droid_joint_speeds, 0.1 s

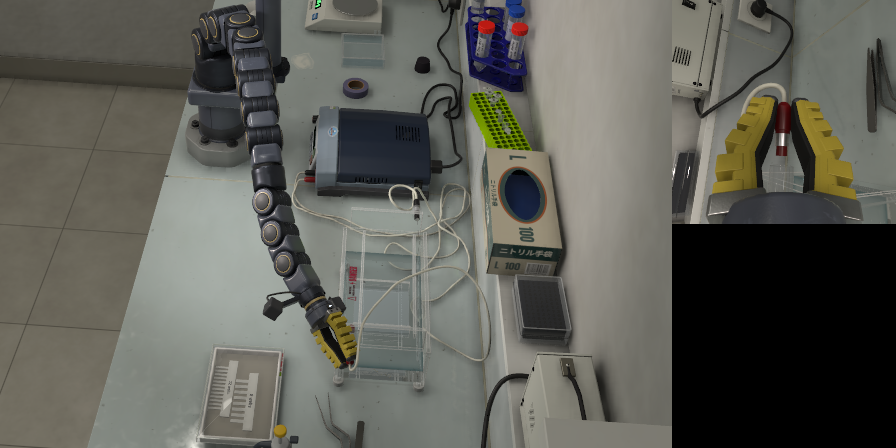R joints -31 28 9 10 -51 -9 -72, 689 296 967, 79 54 -28, -1 -45 -89, 6. Camera 1556 280 2105, -71 -1 -70, -5 100 4

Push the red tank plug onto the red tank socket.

[-0.10, -0.02, 0.07, 0.03, 0.04, -0.02, -0.10, 1.00]
